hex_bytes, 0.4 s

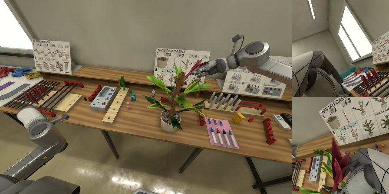R 235 291 485, -93 32 -19, 4 59 81, 14, tips 15 29 134, 16 72 136, 7 47 78, -11 44 71. L -554 452 350, -55 68 48, 63 72 -30, 14, tips 15 -29 134, 17 -72 135, 7 -47 80, -11 -44 71. Base. Camera 713, 0 69 73, 100 0 0

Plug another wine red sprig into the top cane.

7B98076717E07E883FDC2800800800800800800800800800800800800800800800800800800DD1800800800800800800800800800800800800800800800
